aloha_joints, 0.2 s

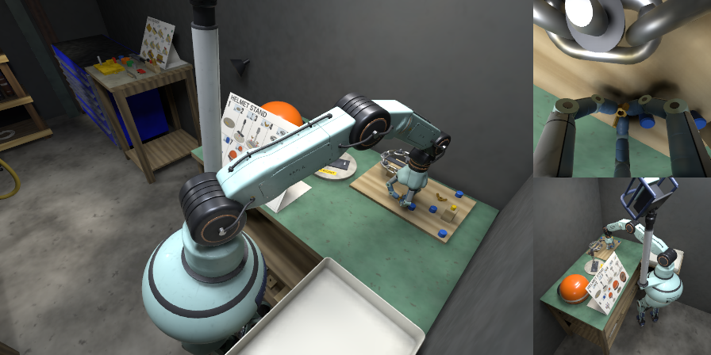R joints -31 61 56 -2 63 69, 548 336 23, -6 -3 -100, 79 -61 -3, 12, tips 0 -15 132, 11 6 131, -11 7 132. Torso joints 310. Base. Camera 144 -386 738, -7 75 -66, 100 9 -1
[-0.537, 1.059, 0.982, -0.043, 1.093, 1.211, 0.08, 0.000, -0.015, 0.132, 0.011, 0.006, 0.131, -0.011, 0.007, 0.132, 0.310, 0.000, 0.000, 0.000]

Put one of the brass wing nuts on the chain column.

[-0.570, 0.989, 1.098, -0.039, 1.048, 1.311, 0.00, 0.000, -0.010, 0.129, 0.009, 0.005, 0.130, -0.008, 0.002, 0.129, 0.310, 0.000, 0.000, -0.001]
